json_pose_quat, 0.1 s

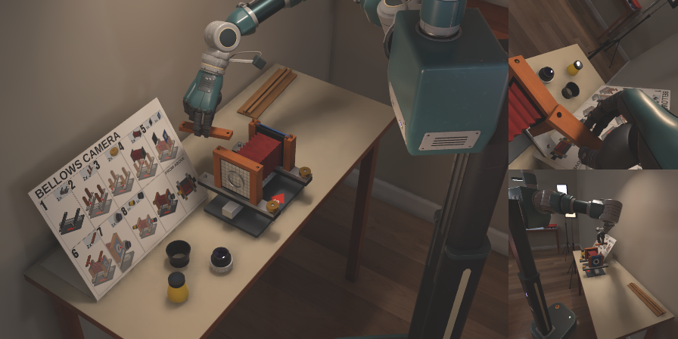R 486 -261 246, 12 -5 -99, 37 93 0, 21, tips 15 27 124, 24 63 125, 6 62 126, -10 43 56, -22 42 51. Base. Camera 452 1055 1293, -5 -74 -67, -100 6 0
{"arm": {"position": [0.486, -0.261, 0.246], "rotation": [0.066, 0.185, 0.980, -0.015], "gripper": 0.021, "thumb": [0.015, 0.027, 0.124], "index": [0.024, 0.063, 0.125], "middle": [0.006, 0.062, 0.126], "ring": [-0.010, 0.043, 0.056], "little": [-0.022, 0.042, 0.051]}, "base": [0.000, 0.000, 0.000]}

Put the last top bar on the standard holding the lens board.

{"arm": {"position": [0.484, -0.261, 0.248], "rotation": [0.067, 0.186, 0.980, -0.014], "gripper": 0.007, "thumb": [0.016, 0.042, 0.120], "index": [0.023, 0.056, 0.123], "middle": [0.006, 0.053, 0.122], "ring": [-0.011, 0.043, 0.055]}, "base": [-0.012, 0.007, -0.078]}
